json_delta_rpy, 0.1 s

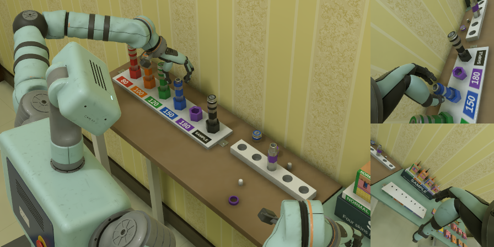R 317 -471 329, 0 0 -100, 100 0 0, 81, tips 13 -10 103, 18 89 104, 3 90 105. L 529 339 114, -1 0 -100, -92 38 1, 36, tips 12 -15 104, 20 -63 105, 5 -64 105. Base. Camera -212 -875 1237, 39 63 -67, 82 -57 -5

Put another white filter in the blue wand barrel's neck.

{"left": {"position": {"x": -0.5, "y": -4.2, "z": 8.9}, "grip": 0.47}}
